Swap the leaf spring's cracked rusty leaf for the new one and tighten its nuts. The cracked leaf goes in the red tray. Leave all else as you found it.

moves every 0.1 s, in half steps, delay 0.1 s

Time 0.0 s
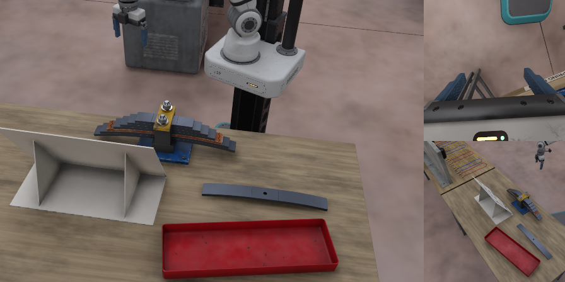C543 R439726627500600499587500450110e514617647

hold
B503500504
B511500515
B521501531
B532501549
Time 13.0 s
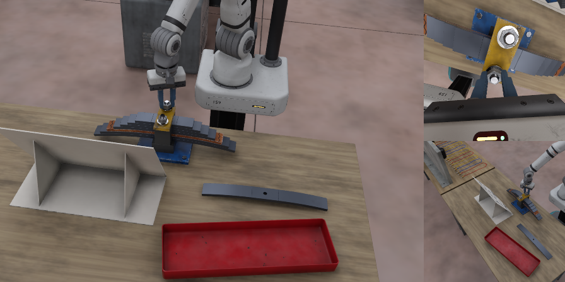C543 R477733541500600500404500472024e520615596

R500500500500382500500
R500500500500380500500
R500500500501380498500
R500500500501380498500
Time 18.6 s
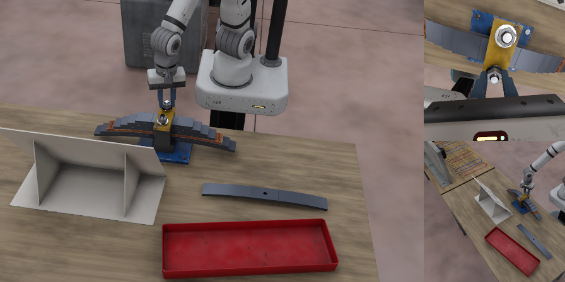C543 R477733541500600500402500479025e520615596

hold
hold
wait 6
R500496500500456500500
R500496500500414500500
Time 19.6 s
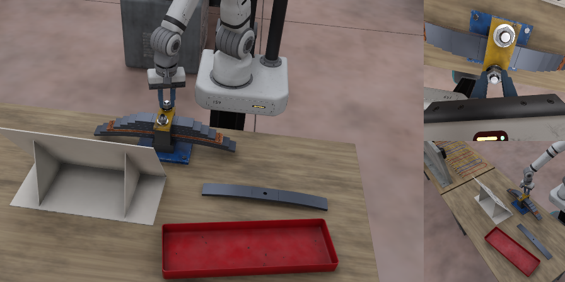C543 R477733541500600500402501481024e520615596

R500496500500386500500
R500496500500382500500
R500496500501380498500
R500496500501380498500
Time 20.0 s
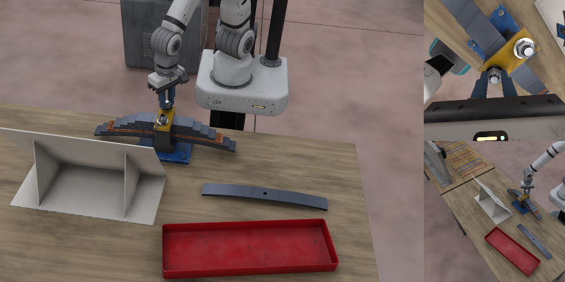C543 R477733541500600500428500430024e520615596

R500496500501380498500
R500496500501380498500
R500496500501380498500
R500496500501378498500
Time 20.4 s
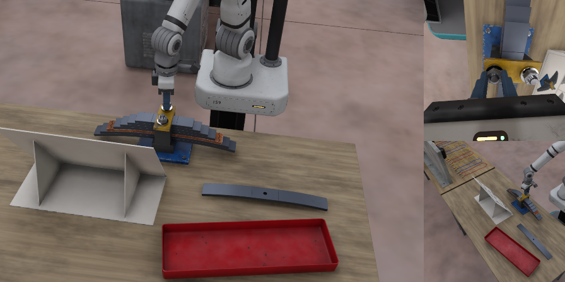C543 R477733541499600500513500401024e520615596

R500496500501378498500
R500496500501380498500
R500496500503380499500
R500496500503380499500
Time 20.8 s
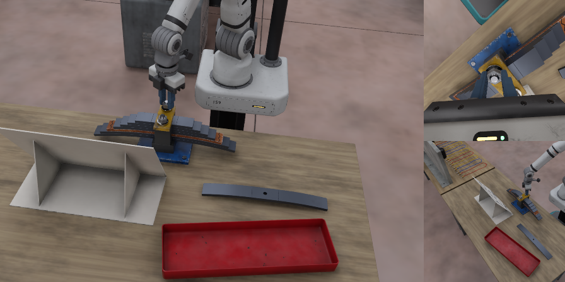C543 R477733541499600499583500444024e520614597

R500496500503378499500
R500496500501378498500
R500496500501380498500
R500496500500380500500
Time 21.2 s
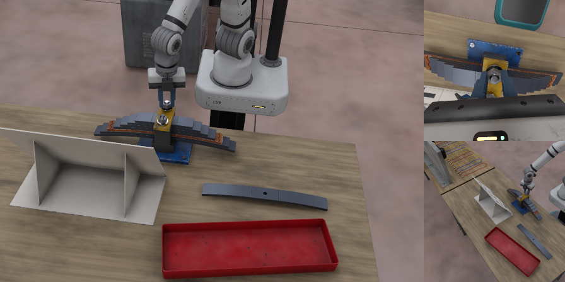C543 R477733541500600499597500524024e520615596

R500496500500380500500
R500496500501380498500
R500496500501380498500
R500496500501378498500
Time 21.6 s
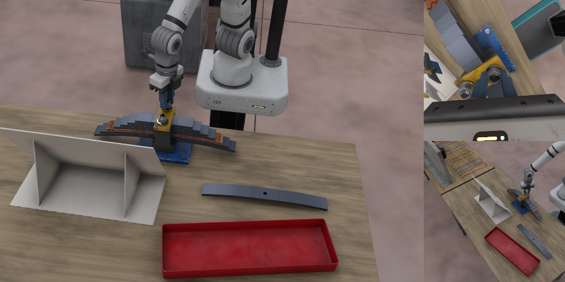C543 R477733541500600499548501588024e520614597

R500496500501378498500
R500496500501382498500
R500496500501396498500
R500496500503416499510
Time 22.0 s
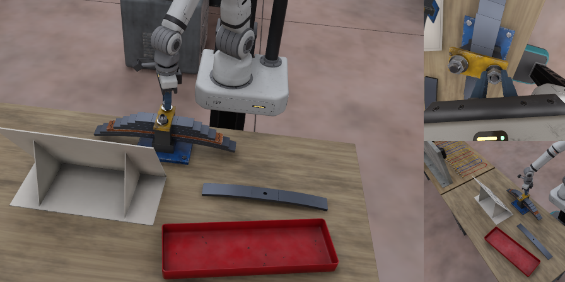C543 R477733541500600499477501597024e521614597

R500496500503452499500
R500496500501480498500
hold
R502502501500508500500
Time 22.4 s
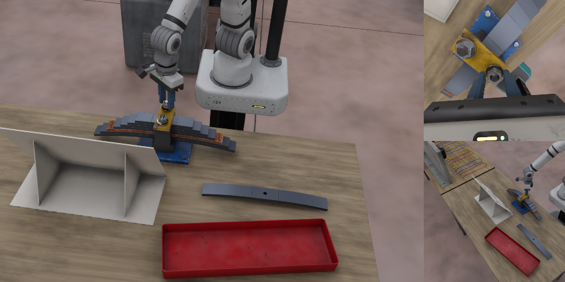C543 R477732540500600500434501575034e520614597

R500502500502548501500
R500500500502590501500
R500500500500614500500
R502500501499620502500
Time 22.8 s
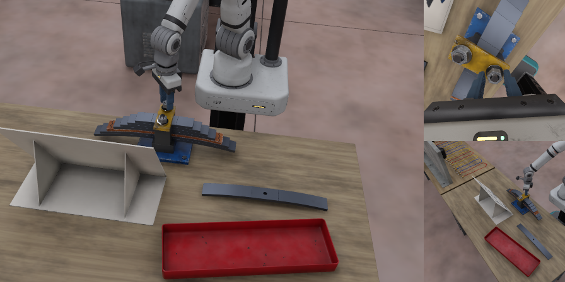C543 R477732540500600500450500587034e520615596

R501500503499620502500
R500498500500620500500
R498500499500620500500
R498500499502622501500
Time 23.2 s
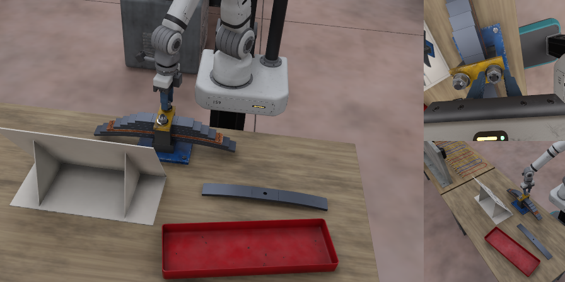C543 R478732541500600499539501592034e521614597

R500500500502620501500
R500498500499620502500
R500500500499620502500
R502500501500620500500
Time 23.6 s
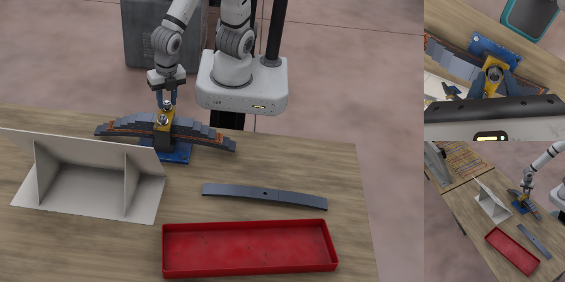C543 R477732540500600500595500533034e521614597

R500500500500620500500
R500500500500620500500
R500500500500620500500
R500500500500620500500
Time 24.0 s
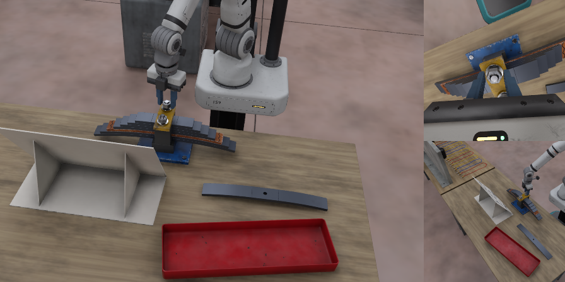C543 R477732540500600500588500452034e521614596

R500498500499620502500
R499498502499620502500
R500500500500620500500
R500500500500622500500
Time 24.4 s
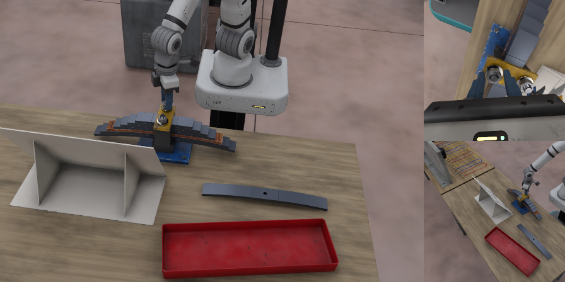C543 R477732541500600500524500403034e521614597

R500500500500622500500
R502498501500620500500
R500500500500620500500
R500500500501616503500
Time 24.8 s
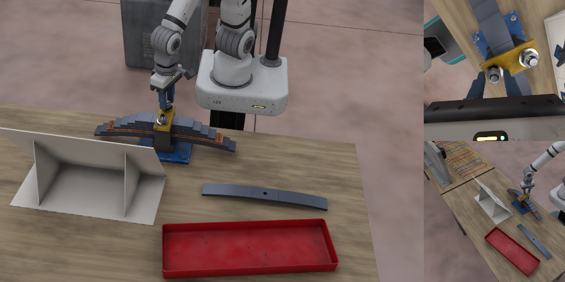C543 R477732541500600500444500417034e520614596

R500500500501598503500
R502500501500572500466
R500500500500542500500
R500500500500520500500
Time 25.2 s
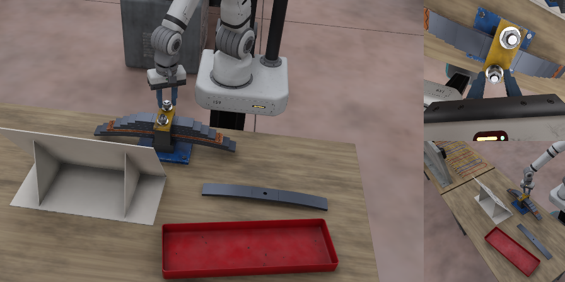C543 R478732541500600500404500471031e520615596

hold
hold
R500500500500500500500
hold
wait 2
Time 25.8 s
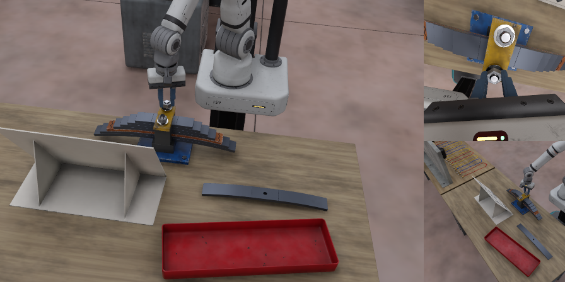C543 R477732541500600500402500480024e520615596

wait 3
R500500500500458500500
R500500500500414500500
R500500500500386500500
R500500500501382498500
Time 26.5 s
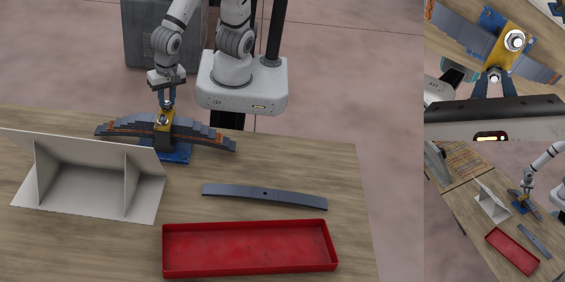C543 R477732541500600500416500446024e520615596

R500500500501380498500
R500500500501380498500
R500500500501380498500
R500500500501380498500
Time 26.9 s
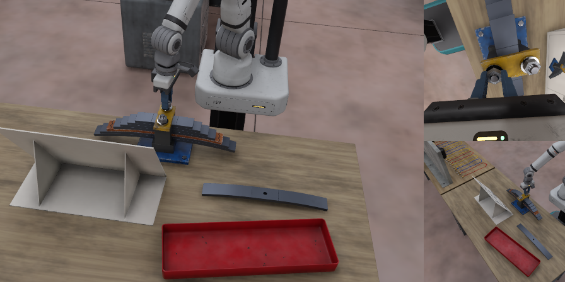C543 R477732541499600500483500401024e521614597

R500500500501378498500
R500500500501378498500
R500500500501380498500
R500500500503380499500
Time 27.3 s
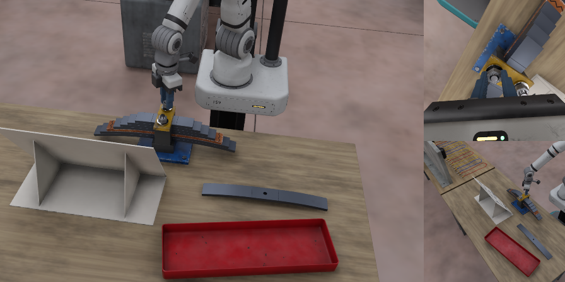C543 R477732541499600499553500415024e521614597

R500500500503380499500
R500500500503380499500
R500500500503378499500
R500500500503378499500
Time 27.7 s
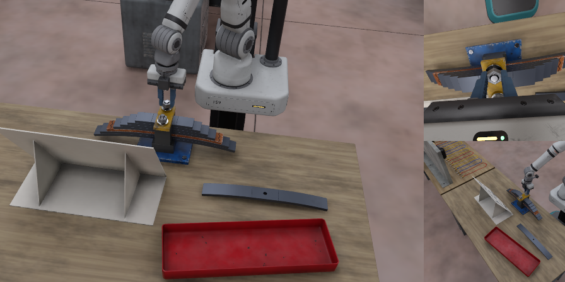C543 R477732541499600499600500493024e521614597

R500500500503380499500
R500500500503380499500
R500500500503380499500
R500500500502378501500
